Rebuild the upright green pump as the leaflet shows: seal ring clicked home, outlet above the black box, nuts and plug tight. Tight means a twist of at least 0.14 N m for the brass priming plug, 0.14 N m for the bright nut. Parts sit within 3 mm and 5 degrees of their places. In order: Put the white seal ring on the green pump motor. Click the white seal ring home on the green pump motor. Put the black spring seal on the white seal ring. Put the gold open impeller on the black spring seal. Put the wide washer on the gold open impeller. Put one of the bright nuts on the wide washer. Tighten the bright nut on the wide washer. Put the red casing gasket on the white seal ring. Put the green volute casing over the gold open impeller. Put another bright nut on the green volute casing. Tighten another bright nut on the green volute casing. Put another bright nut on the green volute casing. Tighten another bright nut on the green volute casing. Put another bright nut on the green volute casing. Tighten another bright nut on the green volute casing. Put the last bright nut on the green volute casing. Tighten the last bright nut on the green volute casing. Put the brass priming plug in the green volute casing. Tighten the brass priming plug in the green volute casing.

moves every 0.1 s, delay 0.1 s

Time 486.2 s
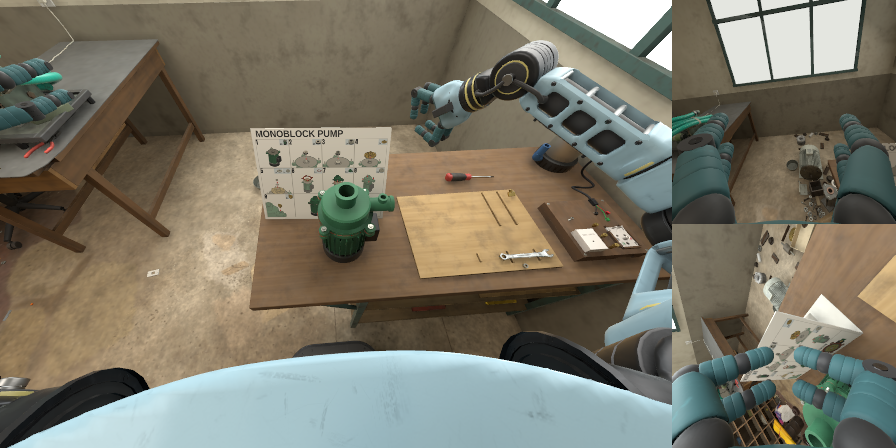C557 R551581376458573554543568441016t519484609i519516610m481516609r481484609e614554282 L388535331489507599599514510112t519566631i519434631m481434631r481566631e388591229

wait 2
R500499499
R496498499500500503500
R485495500501499509500
R471489500501498519500
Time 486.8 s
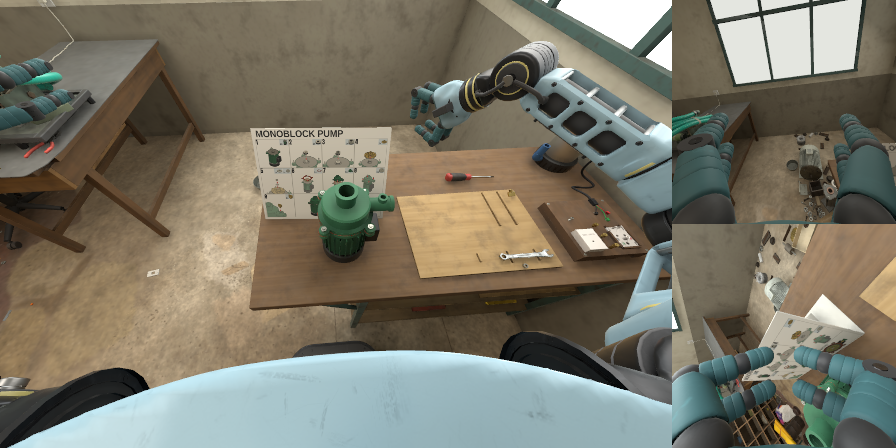C557 R551580376457573554542569441016t519484609i519516610m481516609r481484609e615554282 L388535331489507599599514510112t519566631i519434631m481434631r481566631e388591229

R457480501502497531500
R449468502502499543500e493524503
R450454506502502555500e491533502
R464442512500508566500e490542498
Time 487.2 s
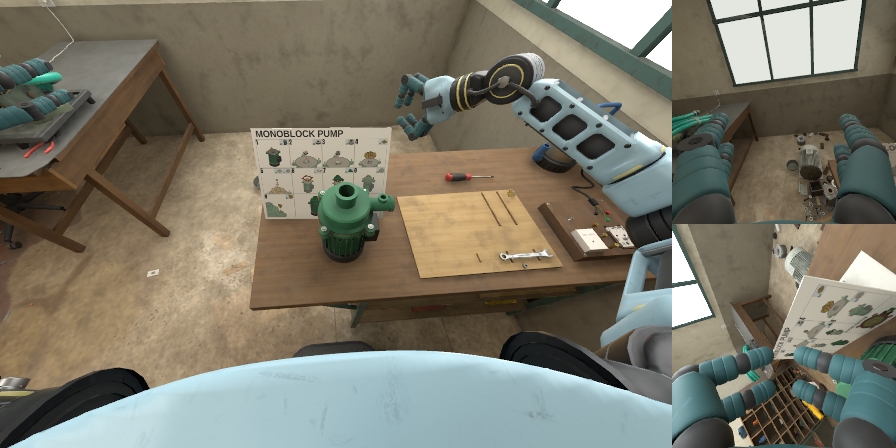C557 R537573377435553554519580443016t519484609i519516610m481516609r481484609e613557283 L388535331489507599599514510112t519566631i519434631m481434631r481566631e388591229

R493435521498517576500e489548493
R533439532494527582500
R579458540489537585500
R624491543483546585500
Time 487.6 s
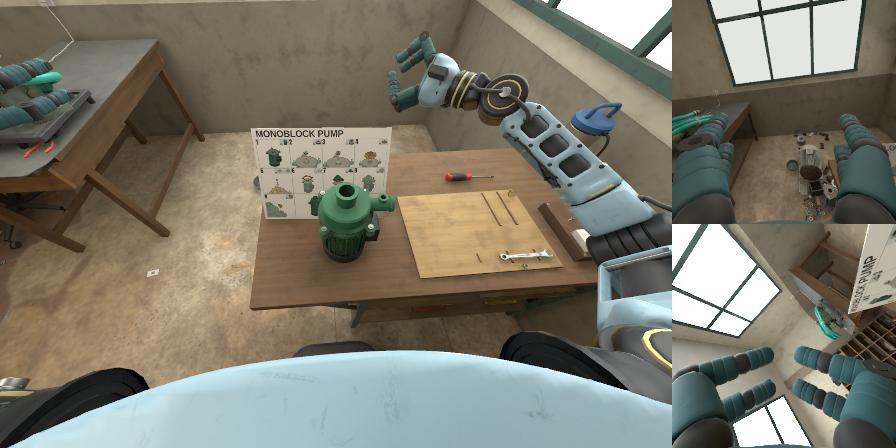C557 R534552384426496567447565445016t519484609i519516610m481516609r481484609e611570282 L388535331489507599599514510112t519566631i519434631m481434631r481566631e388591229

R660534536476554582500e487559461
R681579517470559577500e487556454
R685617490465561570500e487550449
R673641459462559562500e487542447
